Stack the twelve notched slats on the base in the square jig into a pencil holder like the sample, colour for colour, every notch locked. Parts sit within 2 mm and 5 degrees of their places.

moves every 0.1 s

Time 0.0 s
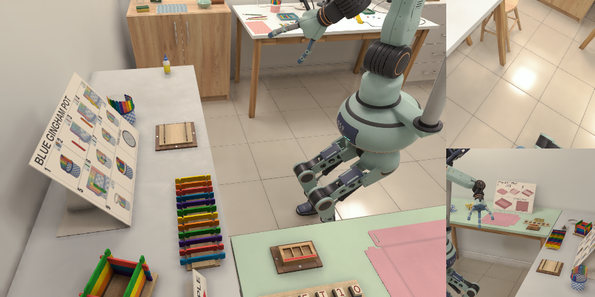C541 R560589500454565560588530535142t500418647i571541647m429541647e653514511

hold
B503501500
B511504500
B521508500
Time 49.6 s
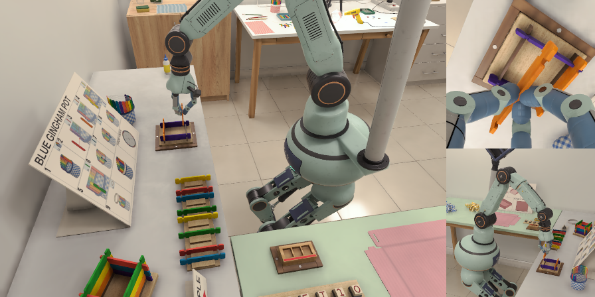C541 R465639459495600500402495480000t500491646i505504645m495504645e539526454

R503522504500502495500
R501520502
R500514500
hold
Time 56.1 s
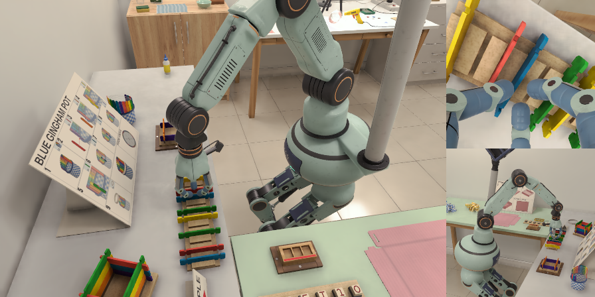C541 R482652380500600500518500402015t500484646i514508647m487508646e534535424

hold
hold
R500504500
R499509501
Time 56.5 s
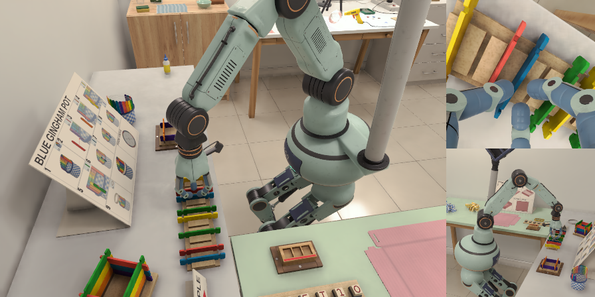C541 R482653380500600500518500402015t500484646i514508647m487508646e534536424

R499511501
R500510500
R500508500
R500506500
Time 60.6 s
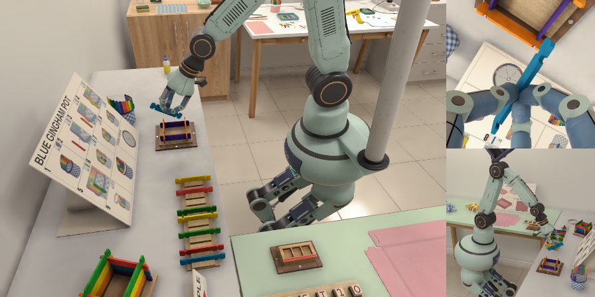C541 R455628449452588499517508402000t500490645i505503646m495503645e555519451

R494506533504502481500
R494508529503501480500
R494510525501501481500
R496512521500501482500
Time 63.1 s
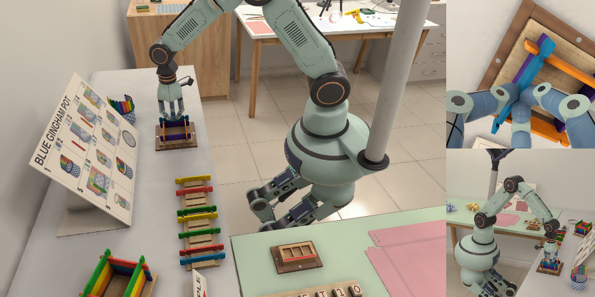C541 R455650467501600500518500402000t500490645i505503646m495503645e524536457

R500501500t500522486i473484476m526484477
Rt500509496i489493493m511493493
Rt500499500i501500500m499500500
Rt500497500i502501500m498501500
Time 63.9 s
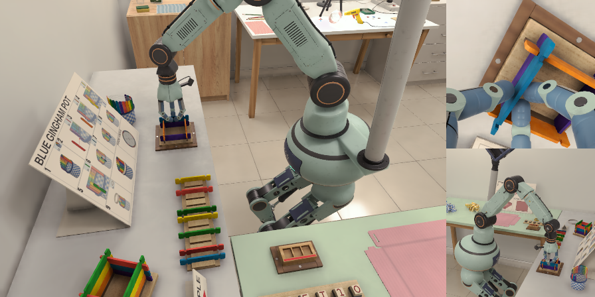C541 R455650467501600500518500402009t500484645i509506646m491506646e524537457

R500499500t500501501i504502500m496502500
R500491500t500500501
R500481500500500501500
R499474496500500505500
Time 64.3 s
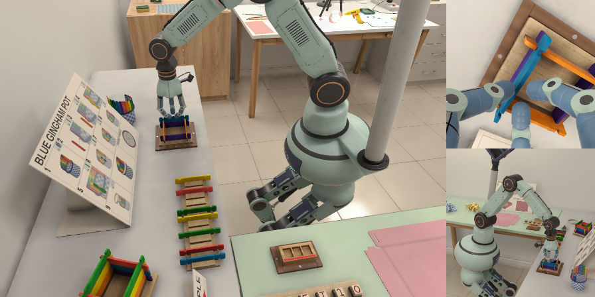C541 R455645467499600500518500402014t500485646i513508646m487508646e526535457

R497471491501500509500i501500501m499500501
R495473484501500513500
R495478478501499516500
R498483474500499518500
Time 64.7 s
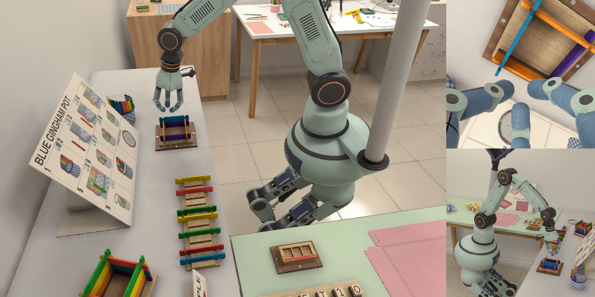C541 R452634459478598502518506402015t500485646i514508647m486508647e537527454

R502487471499500518500
R505489468497500518500
R506491465496499518500
R507493463495498517500
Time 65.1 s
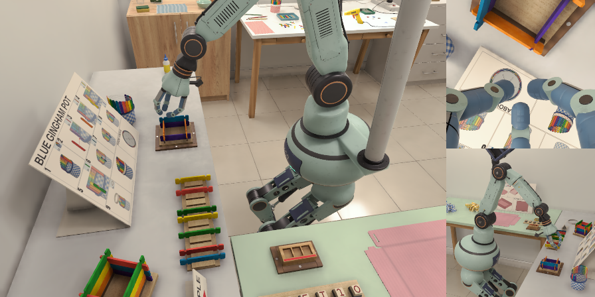C541 R454629444453588497517506402015t500485646i514508647m486508647e550521451

R508494459493498515500
R509496456492498513500
R510498454491498511500
R512499451490497507500
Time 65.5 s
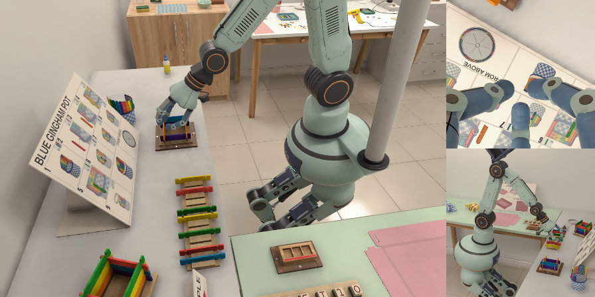C541 R457627425438577485520497402015t500485646i514508647m486508647e557519449

R514499448490497503500
R515500448490497500500
R517501449490496498500
R519500448491496496500
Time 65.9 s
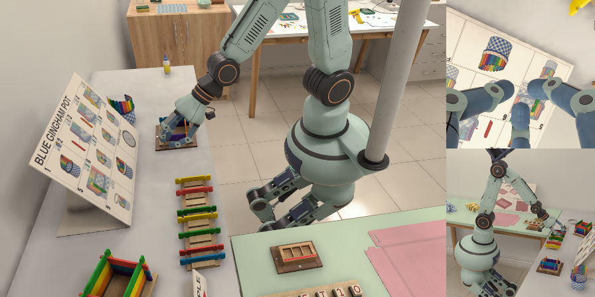C541 R464627404439574472524484404015t500485646i514508647m486508647e557519447

R521500448492496495500
R522501450492496494500
R522501450493496493500
R522500449496496490500
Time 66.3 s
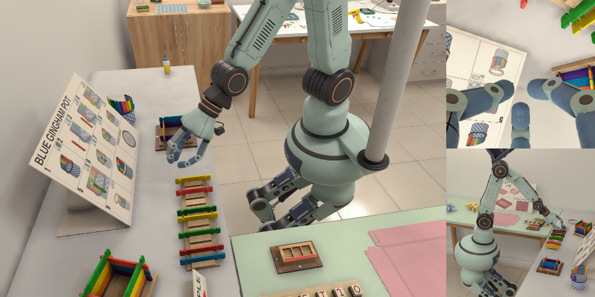C541 R473627383447576461527472408015t500485646i514508647m486508647e557519444

R522501451499496488500
R521502450502497487500
R519504452505497486500
R516506455507498485500
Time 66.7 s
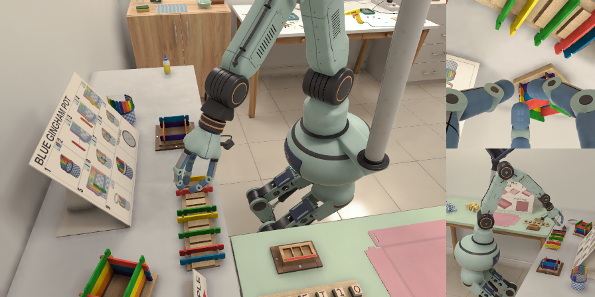C541 R482629362465586464524471407015t500485646i514508647m486508647e552522437

R513508458509498485500
R511509461510498486500
R510511462511499487500
R509513463513500488500
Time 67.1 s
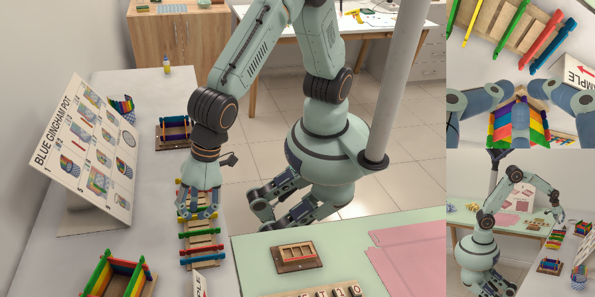C541 R487633346485596479521482404015t500485646i514508647m486508647e544530423

R508516465513500489500
R507519470512500491500
R506522475511501492500
R504525483509501494500
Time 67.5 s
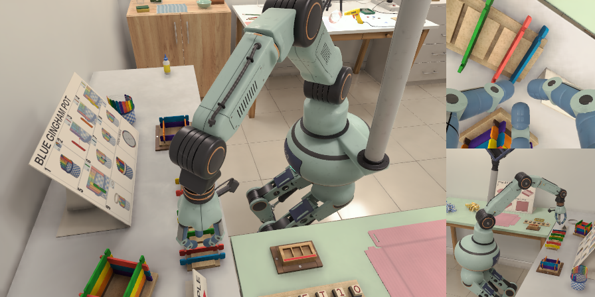C541 R491642334498600497518497402015t500485646i514508647m486508647e537545405

R502527491505500497500
R500524497502500499500
R500519500
R500511500
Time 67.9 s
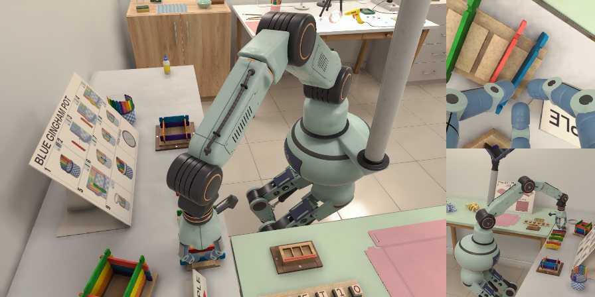C541 R491651333500600500518500402015t500485646i514508647m486508647e534553399

hold
hold
hold
R500505501
R500510501
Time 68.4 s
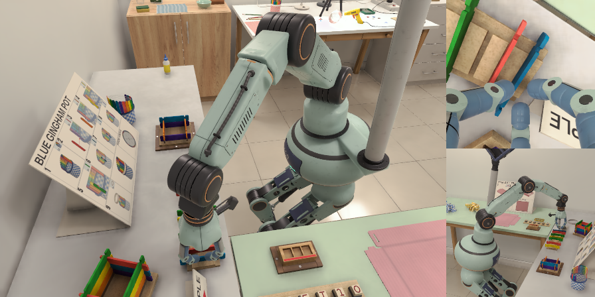C541 R491652333500600500518500402015t500485646i514508647m486508647e534553399

R500511501
R500510500
R500509500
R500506500
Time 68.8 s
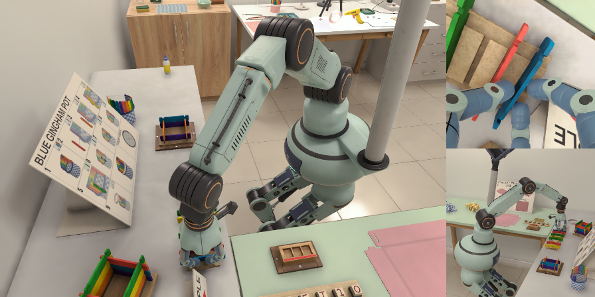C541 R491657333500600500518500402015t500485646i514508647m486508647e533555398

R500503500
hold
hold
hold
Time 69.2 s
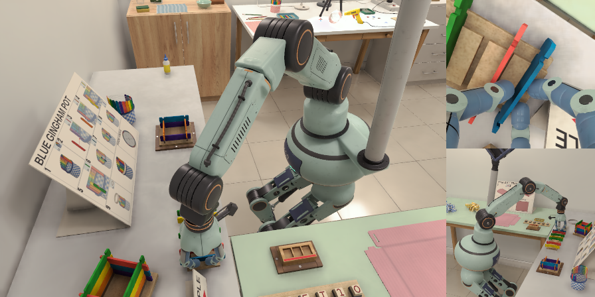C541 R491658333500600500518500402015t500485646i514508647m486508647e533555398

Rt500504501i495497500m505497500
hold
Rt500505500i495497499m505497499
Rt500506499i494497499m506497499
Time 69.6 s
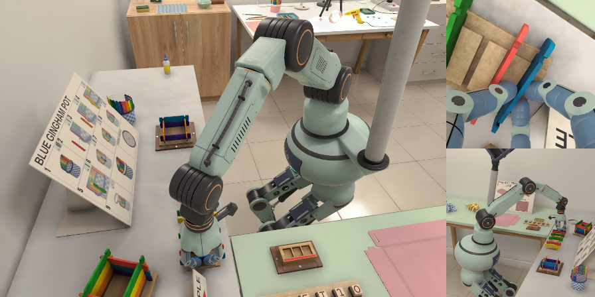C541 R491658333500600500518500402007t500488647i510506647m490506647e533555398

Rt500501499i499499499
Rm505497500
Rt500507497i493495496m506495496
Rt500519490i480488486m518488485
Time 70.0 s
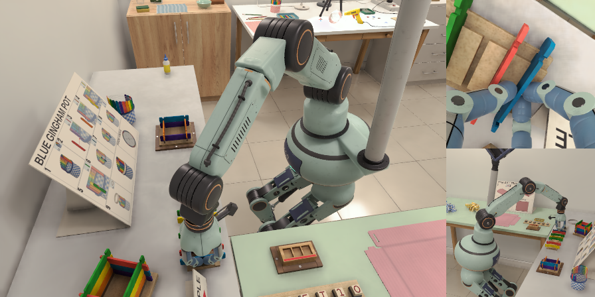C541 R491658333500600500518500402003t500488647i508505646m494505647e533555398

Rt500528483i469482474m528482473
Rt500530479i468481469m531481468
R500494500t500529480i469481470m531481470
R500485500
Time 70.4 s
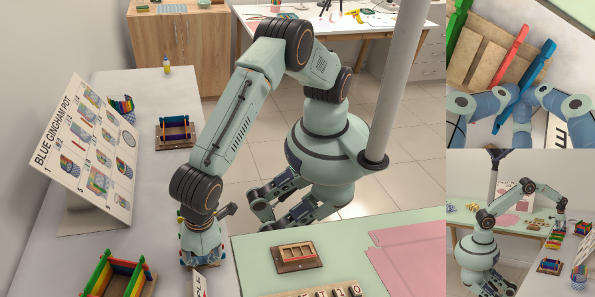C541 R491657333500600500518500402000t500491646i505505645m495505645e533555398

R500475501499500501500
R500467504497499502500
R498464511493499504500
R496467520489500507500
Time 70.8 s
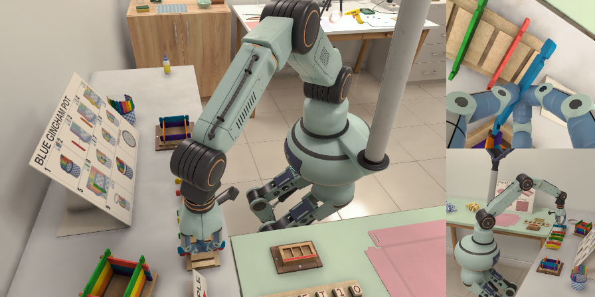C541 R491644335496600495519495402000t500491646i505505645m495505645e537546405

R494471526487500509500
R493477530486499510500
R492482532487500511500
R491485534488501512500
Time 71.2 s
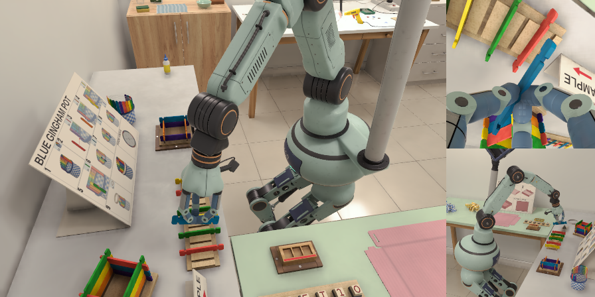C541 R487633347481595474521478405000t500491646i505505645m495505645e545530423

R491488535488501512500
R490490537489501513500
R489492540491501514500
R488494542494502514500
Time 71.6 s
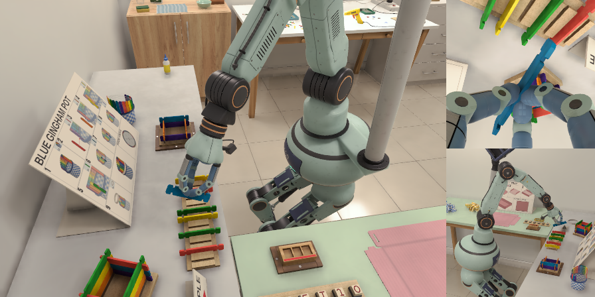C541 R482628363463584460526467409000t500491646i505505645m495505645e553522437

R485496545496503513500
R483498547499503511500
R480499548503503509500
R479499549506503507500
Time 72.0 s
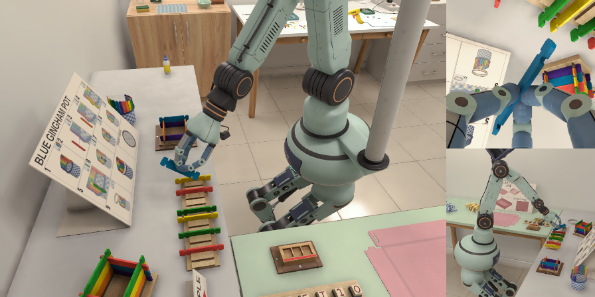C541 R475627382448575460527470409000t500491646i505505645m495505645e557519444

R479500549508504506500
R479500550509504505500
R480499550510504503500
R481499550511504500500
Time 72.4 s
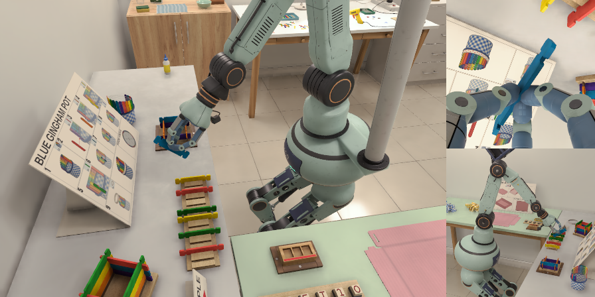C541 R467627403441575471525483405000t500491646i505505645m495505645e559518447

R482500547511504497500
R485501540509503494500
R488501536509502492500
R489502533508501489500
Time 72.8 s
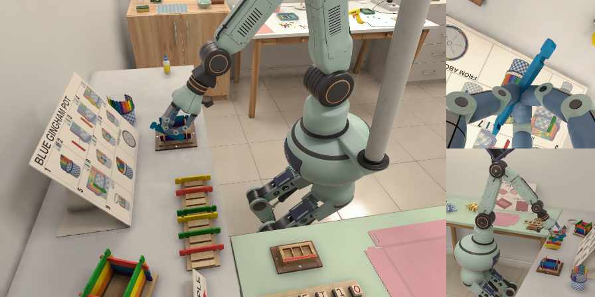C541 R461628421446583484521495402000t500491646i505505645m495505645e557518449

R489504534508502486500
R490505532508502484500
R492506529507501483500
R494508526505501483500
